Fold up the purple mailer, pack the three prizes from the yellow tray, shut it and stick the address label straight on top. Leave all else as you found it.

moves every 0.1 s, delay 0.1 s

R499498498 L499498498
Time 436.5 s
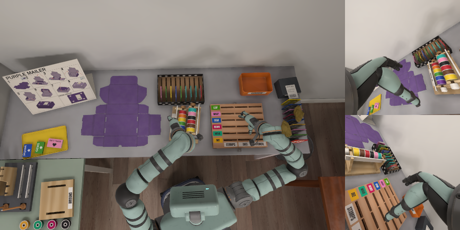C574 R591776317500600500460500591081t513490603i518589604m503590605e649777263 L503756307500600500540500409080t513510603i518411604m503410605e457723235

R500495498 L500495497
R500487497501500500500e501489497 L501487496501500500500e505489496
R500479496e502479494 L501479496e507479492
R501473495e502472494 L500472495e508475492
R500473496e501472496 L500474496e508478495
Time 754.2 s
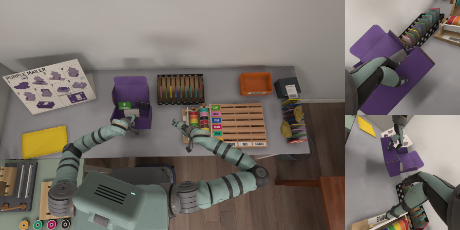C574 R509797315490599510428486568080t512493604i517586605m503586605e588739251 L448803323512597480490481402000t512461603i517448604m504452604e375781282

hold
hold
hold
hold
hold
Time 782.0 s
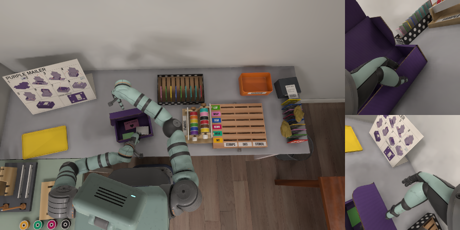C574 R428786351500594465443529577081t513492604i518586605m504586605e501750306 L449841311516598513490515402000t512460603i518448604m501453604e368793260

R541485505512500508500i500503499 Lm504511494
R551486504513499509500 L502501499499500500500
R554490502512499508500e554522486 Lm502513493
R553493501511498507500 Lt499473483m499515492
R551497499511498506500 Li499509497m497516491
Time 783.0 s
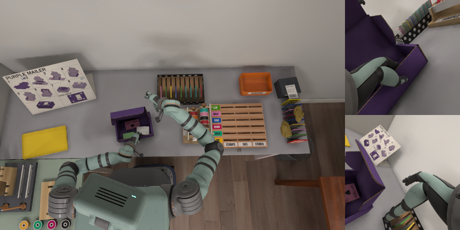C574 R475791346477597509438478575081t513489603i518589604m504589605e552776279 L449842311517598513490514402000t513460603i518448604m504453604e368793260

R521539474511498503500e516529447
R515541477511499503500e508527449
R508544481510499502500e500524455
R498547487510500502500e490522464
R489544492509500503500e484520474
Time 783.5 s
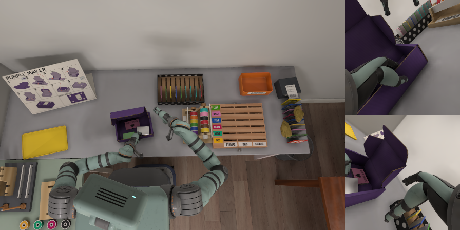C574 R481816336472592528438460567081t513489603i518589604m504590605e555790253 L449842311516598513490514402000t513459603i518448604m504453604e368793260

R483527490507500503500e483517480
R480510487
R479501490498497498500
R478498495493493494500
R476496501491492491500
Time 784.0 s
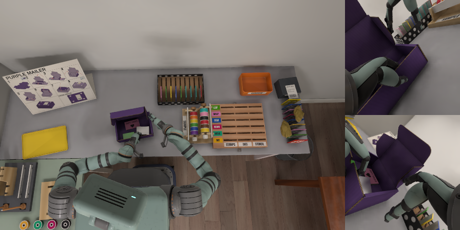C574 R470823331473593526432462563081t513489603i517589604m504589605e548795251 L449842311516598513490515402000t513460603i518448604m504453604e368793260

R476496506491494490500
R476497509492496491500i501501500
R476498511494498493500
R479500514497501497500
R484501515499503499500 Li499512496m500514492
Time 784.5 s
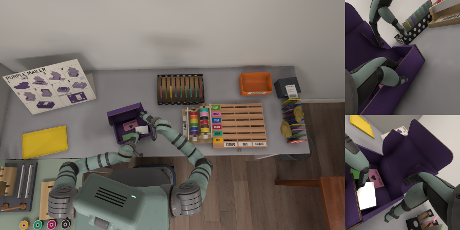C574 R459823337483597515426478564081t513489603i518589604m504589605e537793267 L449842311516598513491514402000t513459603i518446604m504453604e368793260

R492500509500502500500m499501500
R498499503
Rm499502500
Rm499503500
R499499499500502500500
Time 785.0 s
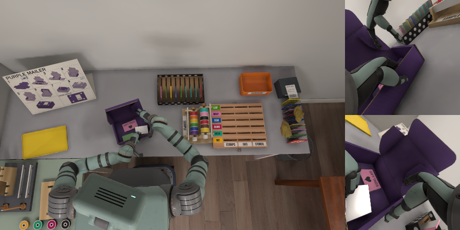C574 R456824339483597515427478565081t513489603i518589604m504588605e534793269 L449842311516598513491515402000t514459603i518447604m505453604e368793260

R496499498500507500500m499504500
R494499498500512500500
R492498498500515499500
R492498497500516499500
R492499497499516500500e478508489
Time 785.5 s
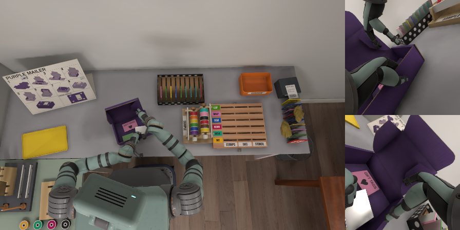C574 R453824338487598518443478579081t513489603i518589604m503589606e525798262 L449842311516598513491515402000t514459603i518447604m505453604e368793260

R492499497499515500500m500503499e483504495 Lt497475484m499515492
R493498497500515499500e485502497
R493498498500514499500e486501499
R494498500500510500500e490499502
R496498501500506500500e495499504
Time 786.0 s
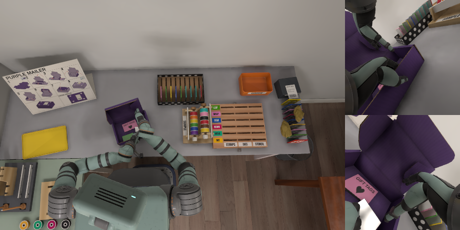C574 R450824338493598520465479591081t513489603i518588605m503591605e517799261 L449842311516598513491515402000t514459603i518446604m504453604e368793260

R498498501i500503499m501501499
R502498498500499500500
R512496491500492500500m501500500e527497502
R521495484500485500500m500499500e544494503
R525494486499483499500i500502499m500498501
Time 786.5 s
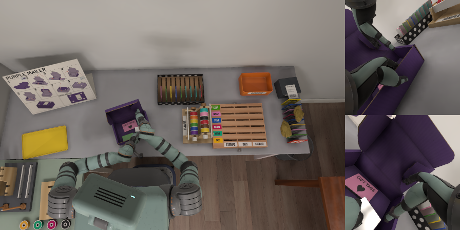C574 R454823335491598519457479588081t513489603i518589604m504591605e526798262 L448842311517598513490515402000t514459603i518447604m504453604e368793260

R525494490498483499500i500502499
R525494495497484498500
R527494499497486498500i500502499
R530494503496489498500i500501500
R529494505496492497500
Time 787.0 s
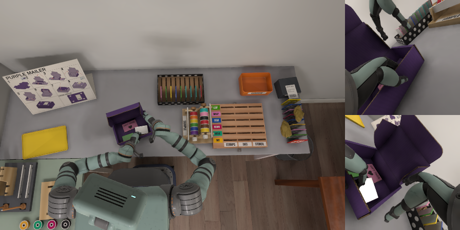C574 R469820333490599512435485574081t513489603i518588605m504590605e547789267 L449842311517598513490515402000t514459603i518447604m504453604e368793260

R518496503
hold
hold
hold
hold
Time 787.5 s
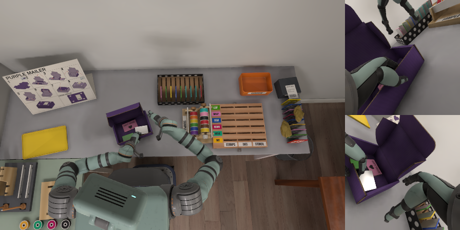C574 R473819334492599509432488572081t513489603i518589604m504590605e551786268 L449842311517598513490515402000t514459603i518447604m504453604e368793260

R507496489497501498500t500503501i500497501m500496500 L500500499t496475484
R515493480495502495500t500509501i500492501m500491500 L500499499
R517492476494503495500t500512501i500489501m500488500 L500498499
R515492477494503495500t500510501i500488500m500488500 L500499499500501500500
R508492484494504495500t500511500i500489500m500488500 L501499499500505500500
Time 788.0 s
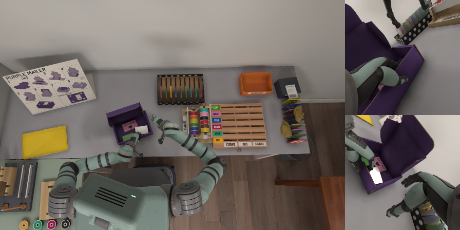C574 R480817324499600501434498575066t513500605i518578605m504578605e557783265 L449841311517598513490514402000t513459603i518447604m504453604e368793260

R500493492495504496500t500512500i500489500m500488500 L501499500500509500500
R495493495495504496500t500511500i500488500m500488500 L501499500500511500500e491487515
R495493496495504496500t500511500i500489500m500488500 L502499499500512500500
R495493495495505496500t500511500i500488500m500488500 L502499500500512500500
R494493494495505496500t500510500i500488500m500488500 L502499499500510500500
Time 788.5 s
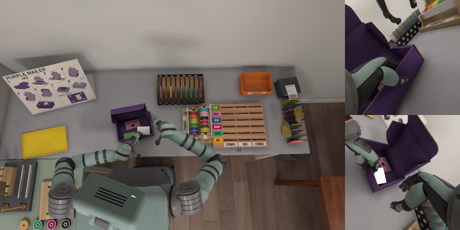C574 R479814321506599491441511580033t513515605i517561606m504561605e553782270 L450841311518598509470515406000t513459603i518447604m504453604e364787267

R484492495496508497500t500510500i500494500m500495500 L501500499500506500500
R473491497496511498500t500510500i500494500m500494500
R467492499496513498500t500504499i500496499m500497499
R466494501496514498500t501514495i500488496m500493497
R467499504495513497500t500501500i500499500m500499500
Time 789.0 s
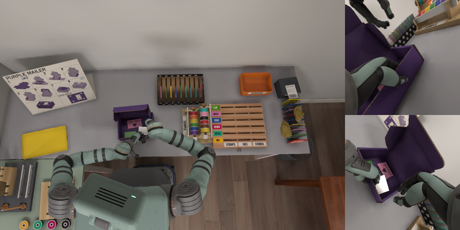C574 R464810320508598480463521590006t513530603i518547604m504550604e538784280 L450842311519598509465515407000t513459603i518447604m504453604e363786269

R468503507493512497500t501510497i500494498m500497499 L500501499
R470506510493512498500t501516494i499491497m500495499
R471509511493511499500t500497501i500502501m500501501
R471511509494510499500t500502500i500499500m500499500
R472514505494509499500t500491504i501506502m500504502e472489512
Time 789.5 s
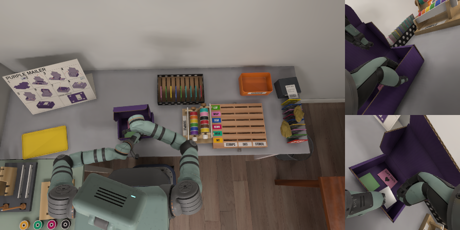C574 R448815324507594466482534592001t513534602i517547604m504549605e516782287 L450842311519598509465515407000t513459603i518447604m504453604e363786268

R473516501496507499500t499494502e476489510
R474518498497505500500 Lt495475484i500513495
R474519496497504501500
R476517496497504500500t500499500
R486510497
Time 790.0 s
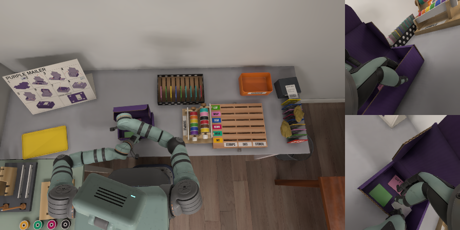C574 R434825324505591458492542590010t512528604i518551605m504551606e501779289 L450842311519598509466515407000t513459603i518447604m504453604e363786268

hold
hold
hold
hold
hold
